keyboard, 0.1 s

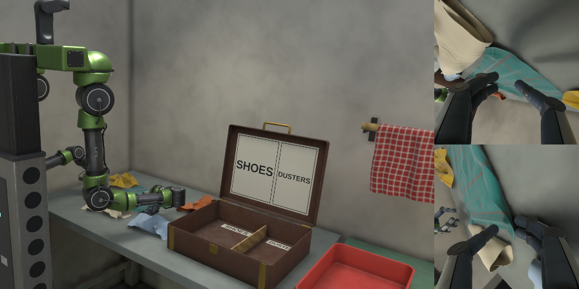R -302 718 1679, -54 71 45, 55 70 -45, 27, tips 0 -22 145, 12 21 147, -12 22 146. L -536 688 1845, 68 71 -19, -2 27 96, 27, tips 0 22 145, 12 -21 147, -12 -21 146. Base. Camera 1532, 1 23 97, 100 -5 0

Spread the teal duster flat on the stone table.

R> d4 r3 s1 l1 x1 L> d1 r2 w3 k2 q3 x1
